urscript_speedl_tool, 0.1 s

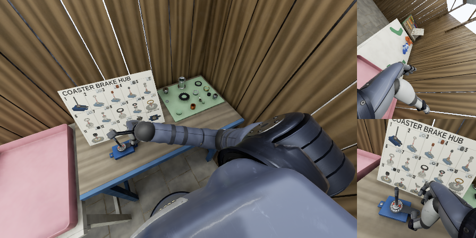R -235 571 300, -36 93 -12, -36 -2 93, 29, tips 16 16 107, 16 77 108, 6 43 74, -10 41 64, -22 40 58. L -610 179 7, -60 -7 80, 75 -40 53, 96, tips 15 12 123, 21 -106 124, 4 -106 125, -13 -107 122, -28 -104 102. Base. Head -36 55. Camera 1517, 0 82 58, 100 0 0

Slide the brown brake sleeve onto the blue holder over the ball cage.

speedl(in_tool([0.003, 0.008, -0.052, 0.00, 0.00, 0.00]), a=5) # right
rq_move(177) # right
set_thumb([0.000, 0.000, 0.000]) # right
set_index([0.000, 0.000, 0.000]) # right
set_middle([0.000, 0.000, 0.000]) # right
set_ring([0.000, 0.000, 0.000]) # right
set_little([-0.002, -0.011, 0.010]) # right
speedl(in_tool([0.000, 0.000, 0.000, 0.00, 0.00, 0.00]), a=5) # left
rq_move(0) # left
set_thumb([0.000, 0.000, 0.000]) # left
set_index([0.000, 0.000, 0.000]) # left
set_middle([0.000, 0.000, 0.000]) # left
set_ring([0.000, 0.000, 0.000]) # left
set_little([0.000, 0.000, 0.000]) # left
set_base([0.000, 0.000, 0.00])
set_head([0.00, 0.00])
